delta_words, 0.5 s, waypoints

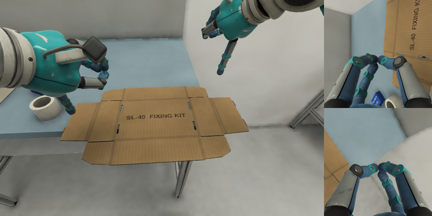R 123 145 403, -31 62 72, 92 0 39, 4, tips 0 -8 123, 9 0 124, 0 9 123, -99 0 106. L -117 154 245, 31 58 75, 73 36 -58, 4, tips 0 9 123, 9 0 123, 0 -9 123, -99 0 106. Base. Head 0 46. Camera 325, 0 72 70, 100 0 0

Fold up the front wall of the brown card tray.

R left 81 down 55 away 29 tipnear 3 ccw 8 tipright 1t500500500i499500500m500500500r499500499 L right 90 down 63 near 98 tipaway 9 cw 27 tipleft 16 close 1t500500499i499500499m500500500r499500499 E500500
